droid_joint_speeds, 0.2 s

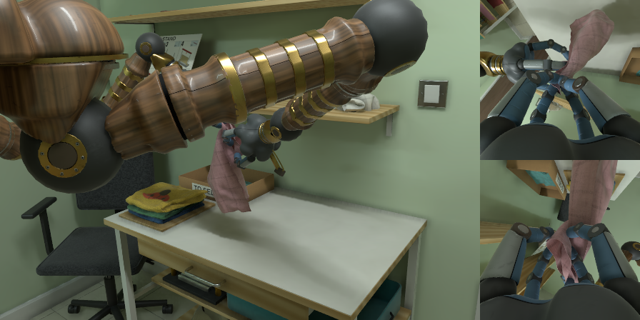R joints 45 107 -114 111 71 7 -36, 755 9 316, 42 82 -38, -71 56 43, 42, tips 0 -30 179, 31 0 179, 0 31 178, -31 0 179. L joints 32 61 -45 116 68 -100 -1, 704 47 395, 36 -53 -77, -33 69 -64, 0, tips 0 4 178, 13 0 176, 1 -14 178, -12 1 176. Torso joints 282. Base. Camera -189 -724 617, 76 59 -28, 61 -79 -4

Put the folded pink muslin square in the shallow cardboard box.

[0.01, 0.02, -0.02, 0.01, 0.01, 0.03, 0.00, 0.83, 0.000, 0.017, 0.001, -0.014, 0.000, 0.001, 0.000, -0.008, 0.001, 0.014, 0.000, 0.001, 0.00, 0.01, 0.01, 0.00, 0.01, 0.00, 0.00, 1.00, 0.000, 0.000, 0.000, 0.000, 0.000, 0.000, 0.000, 0.000, 0.000, 0.000, 0.000, 0.000, -0.006, 0.000, 0.000, 0.00]
